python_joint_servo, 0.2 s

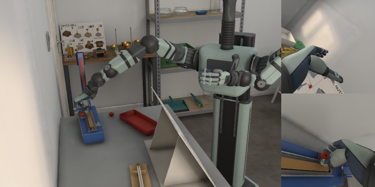R joints 121 11 -32 71 6 -25 44, 569 -544 82, -1 -1 -100, 35 -94 1, 21, tips 13 21 104, 20 55 105, 5 54 105, -9 33 55. L joints 143 34 20 137 -60 50 0, 486 49 356, 37 -91 17, -92 -39 -10, 81, tips 13 10 103, 18 -89 104, 3 -89 105, -11 -90 102. Torso joints 665. Base. Camera 1606 509 755, -77 -52 -37, -54 84 -4
right.servo_j([2.113, 0.194, -0.563, 1.243, 0.103, -0.443, 0.774])
right.gripper.move(0.021)
right.move_thumb(0.013, 0.021, 0.104)
right.move_index(0.020, 0.055, 0.105)
right.move_middle(0.005, 0.054, 0.105)
right.move_ring(-0.009, 0.033, 0.055)
left.servo_j([2.496, 0.588, 0.343, 2.397, -1.041, 0.878, 0.002])
left.gripper.move(0.081)
left.move_thumb(0.013, 0.010, 0.103)
left.move_index(0.018, -0.089, 0.104)
left.move_middle(0.003, -0.089, 0.105)
left.move_ring(-0.011, -0.090, 0.102)
torso.move(0.665)
base.move(0.000, 0.000, 0.000)

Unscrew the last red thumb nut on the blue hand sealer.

right.servo_j([2.170, 0.251, -0.642, 1.321, -0.166, -0.244, 0.475])
right.gripper.move(0.003)
right.move_thumb(0.014, 0.042, 0.097)
right.move_index(0.019, 0.047, 0.102)
right.move_middle(0.005, 0.045, 0.101)
right.move_ring(-0.009, 0.033, 0.053)
left.servo_j([2.496, 0.587, 0.343, 2.396, -1.039, 0.878, 0.005])
